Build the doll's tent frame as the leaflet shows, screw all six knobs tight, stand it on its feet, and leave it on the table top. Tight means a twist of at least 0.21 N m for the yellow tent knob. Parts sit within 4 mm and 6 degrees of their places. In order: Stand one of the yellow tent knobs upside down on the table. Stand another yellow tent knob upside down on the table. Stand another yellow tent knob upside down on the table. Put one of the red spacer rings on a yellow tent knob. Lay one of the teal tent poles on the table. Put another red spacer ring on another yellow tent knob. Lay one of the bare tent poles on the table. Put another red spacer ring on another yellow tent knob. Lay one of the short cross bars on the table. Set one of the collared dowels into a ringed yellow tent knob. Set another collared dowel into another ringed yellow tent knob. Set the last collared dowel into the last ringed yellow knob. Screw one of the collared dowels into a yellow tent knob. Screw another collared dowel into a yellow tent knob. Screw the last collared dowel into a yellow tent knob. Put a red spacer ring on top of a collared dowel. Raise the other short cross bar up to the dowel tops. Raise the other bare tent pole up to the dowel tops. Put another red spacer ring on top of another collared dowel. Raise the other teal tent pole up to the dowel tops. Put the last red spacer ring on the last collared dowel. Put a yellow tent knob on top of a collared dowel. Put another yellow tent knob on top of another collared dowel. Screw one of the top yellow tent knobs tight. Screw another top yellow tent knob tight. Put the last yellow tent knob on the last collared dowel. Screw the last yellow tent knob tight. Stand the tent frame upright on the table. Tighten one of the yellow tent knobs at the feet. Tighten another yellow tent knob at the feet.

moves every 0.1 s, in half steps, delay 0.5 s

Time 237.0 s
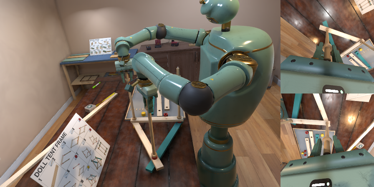C529 R468611507500600501408500461037e525552551 L498612423501600499458501591029e532563361

R502498499500460500463
hold
hold
hold
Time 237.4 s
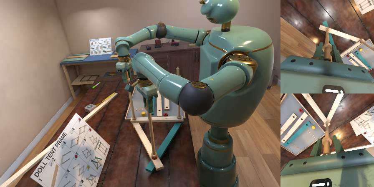C529 R468611507499600501459500409037e525551551 L498612423501600499458501591029e532563361

hold
R500502500502530499500e498510499
R500506500502576499500
R501508502500606500500
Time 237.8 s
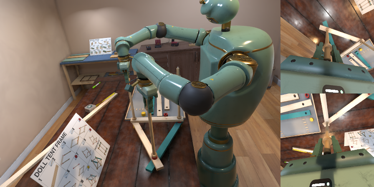C529 R468611507499600501497500400029e525550551 L498612423501600499458501591029e532563361

R501508502500614500500
R501510502500616500500
R500510500500616500500
R500510500500618500500
R500510500498618501500
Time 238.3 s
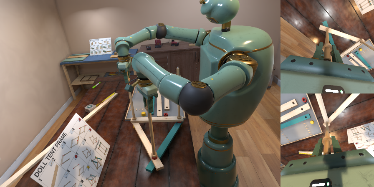C529 R468611507500600501472501404029e525552551 L498612423501600499458501591029e532562361

R501510502498616501500
R501510502500616500500
R500510500500618500500
R500510500500616500500
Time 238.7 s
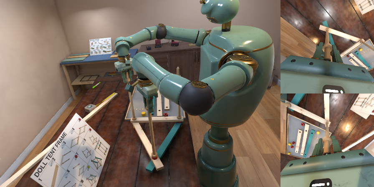C529 R468611507500600501410500456029e525552551 L498612423501600499458501591029e532562361

R500510500500618500500
R501510502500616500500e497520505
R501510502500616500500
R500510500500618500500
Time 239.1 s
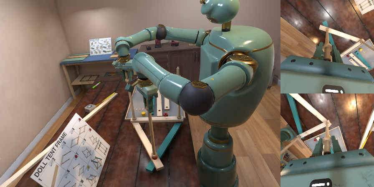C529 R468611507500600501408499540029e524554552 L498612423501600499458501591029e532563361

R500510500500616500500
R500510500498616501500
R500510500498616501500
R501510502500616500500
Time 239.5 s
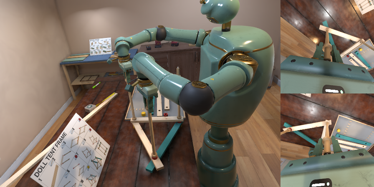C529 R468611507500600501469499595029e524556552 L498612423501600499458501591029e532563361

R500510500499618498500
R500510500498616499500
R500510500498618501500
R501510502500616500500e497528503
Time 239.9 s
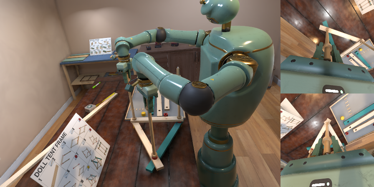C529 R468612507499600501552499585029e524558553 L498612423501600499458501591029e532563361

R499510502500616500500
R499510502500614500500
R500510500500616500500
R500510500500618500500
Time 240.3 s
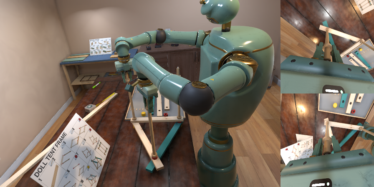C529 R468612507500600501599500517029e523560553 L498612423501600499458501591029e532563361

R500510500500588500500
R501510502498542501500
hold
hold
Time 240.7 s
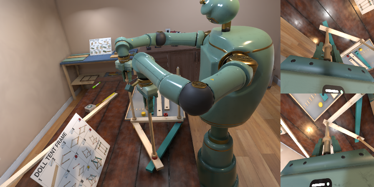C529 R468612507500600501578501438029e523564553 L498612423501600499458501591029e532563361

R500500500500500500500
hold
hold
hold
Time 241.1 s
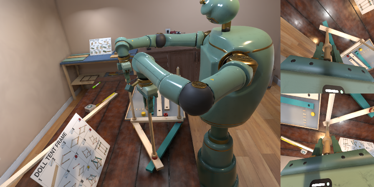C529 R468612507499600501529501404029e523566553 L498612423501600499458501591029e532563361

hold
R501500502500500500510
R501500502500500500508
hold
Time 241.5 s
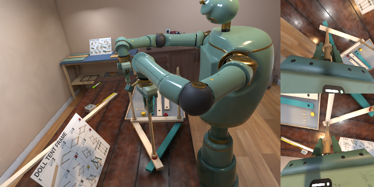C529 R468612507499600501528501404029e523566553 L498612423501600499458501591029e532563361

hold
R502500499500480500500
R502504499500434500500
R500506500500398500500
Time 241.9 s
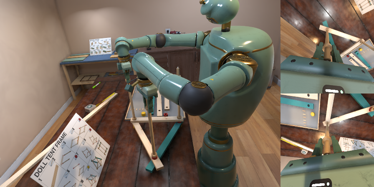C529 R468612507499600501528501404039e523566553 L498612423501600499458501591029e532563361

R500502500500388500500
R502498499500386500500
R502498499500386500500
R501496502500384500500
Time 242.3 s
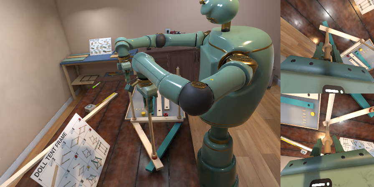C529 R468612507499600501533501406037e523566553 L498612423501600499458501591029e532563361

R501498502500384500500
R502498499500384500500
R502498499500384500500
R501496502500386500500
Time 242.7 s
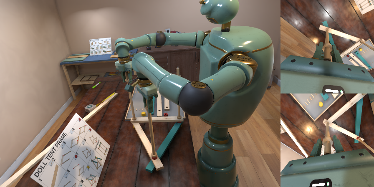C529 R468613507500600501590501457037e523563553 L498612423501600499458501591029e532563361

R501496502500384500500
R502498499500386500500
R502498499500384500500
R500496500501384502500
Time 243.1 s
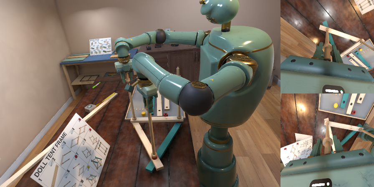C529 R468613507500600501592500540037e523560553 L498612423501600499458501591029e532563361

R500498500500386500500
R502498499500386500500
R502498499498384501500
R502500501500386500500
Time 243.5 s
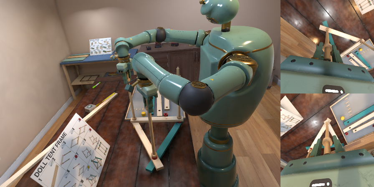C529 R468612507500600501531499595037e524557553 L498612423501600499458501591029e532563361

R501500502500384500500
R500498500500384500500
R502498499500386500500
R502498499500384500500
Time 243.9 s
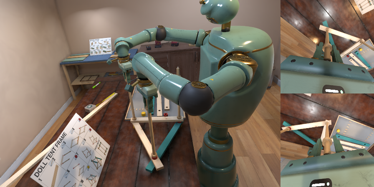C529 R467612507500600501448499585037e524555552 L498612423501600499458501591029e532563361

R502500501499384498500
R501500502500386500500
R500500500500386500500
R502498499500386500500
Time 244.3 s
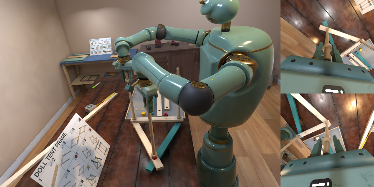C529 R467612507500600501402499518037e525553552 L498612423501600499458501591029e532563361

R502498501500384500500
R502498501500404500500
R500500500500452500500
R500500500500486500463
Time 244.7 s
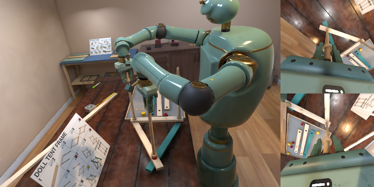C529 R468612507500600501422500438037e525552551 L498612423501600499458501591029e532563361

hold
hold
hold
R502500501500522500500
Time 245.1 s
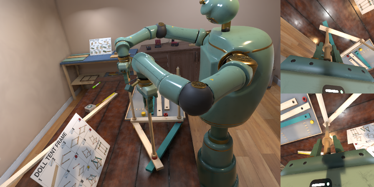C529 R468612507500600501494501400037e525551551 L498612423501600499458501591029e532563361

R502504501500566500500e497512505
R502508499500602500500
R500508500500614500500
R500508500500614500500
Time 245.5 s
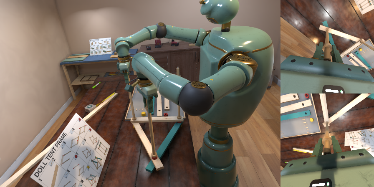C529 R467612507500600501496501400029e525551551 L498612423501600499458501591029e532563361

R500508500500616500500
R500508500500602500500
R501508502498572501500
R501508502498550501500
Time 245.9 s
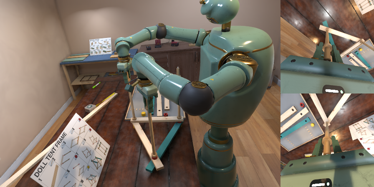C529 R468612507499600501455501411029e525552552 L498612423501600499458501591029e532563361

R500508500500540500500
R499508498500538500500
R500508500500538500500
R500500500500498500500 L500500500
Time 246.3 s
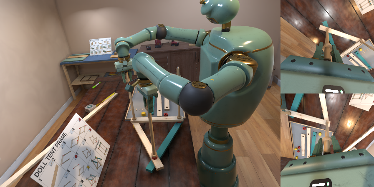C529 R468612507500600502405500470029e524553551 L498612423501600499458501591029e532563361

hold
hold
hold
hold
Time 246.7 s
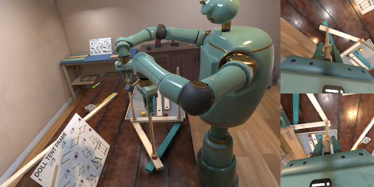C529 R468612507500600501400500502029e524553552 L498612423501600499458501591029e532563361

R500498500500520500500
R500496500500542500500
R500496500500552500500
R500496500500554500500
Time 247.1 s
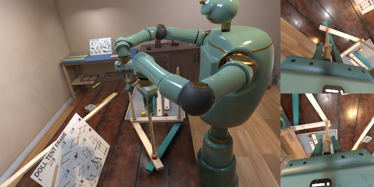C529 R468612507500600501400500502029e524553552 L498612423501600499458501591029e532563361

R502496499500554500500
R502496499500550500500
R502496501500532500500
hold
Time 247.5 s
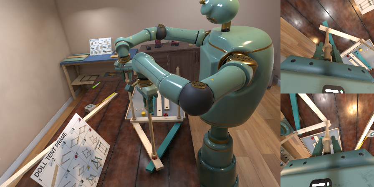C529 R467612507499600501402499520029e524553552 L498612423501600499458501591029e532563361

hold
hold
R502496499500522500500
R502496499500542500500
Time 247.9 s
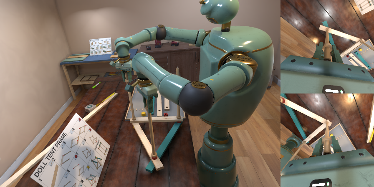C529 R467612507499600501416499554029e524554552 L498612423501600499457501590029e532563361

R500498500500552500500
R500498500500554500500
R500498500500554500500
R502496499500550500500
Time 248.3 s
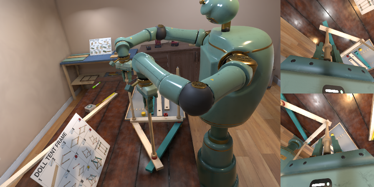C529 R468612507499600501418499557029e524554552 L498612423500600499458501591029e532563361

R502496499500532500500
R501498502500514500500
R501498502
hold
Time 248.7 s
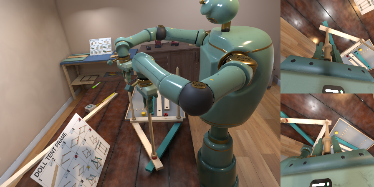C529 R468612507500600502444499583029e524554552 L497612423500600499457501590029e532563361

R502498499500502500517 L502500499500500500517
hold
R502498499
hold
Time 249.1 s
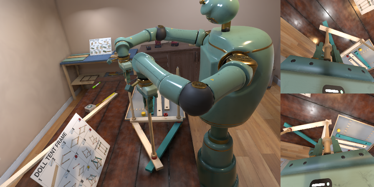C529 R468612507500600501461499592029e524555552 L497612423500600499458501591029e532563361

R500496500 L501494502
R500474500 L501472502
R502446499 L502444499
R502416501 L502416499
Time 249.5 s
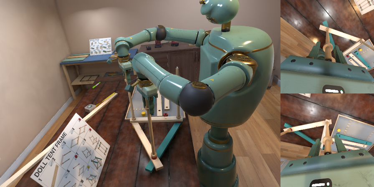C529 R468611507500600501461499592046e524555552 L498612423500600499458501591046e532563361

R502402501 L502402501
R502410499 L502410501
R502432499 L502434499
R500464500 L500464500
R500488500
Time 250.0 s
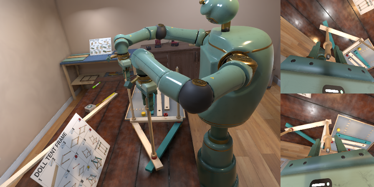C529 R467606507500600501462499592046e525551551 L497606423500600499458501591046e533560362

hold
hold
hold
B500497500
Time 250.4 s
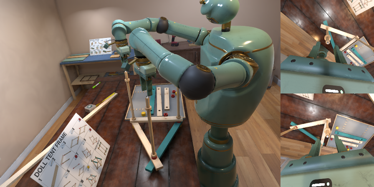C529 R468588507500600501462499592046e527542547 L498588423500600499457501591046e533551364

B499492500
B499487500
B498481500
B497475500
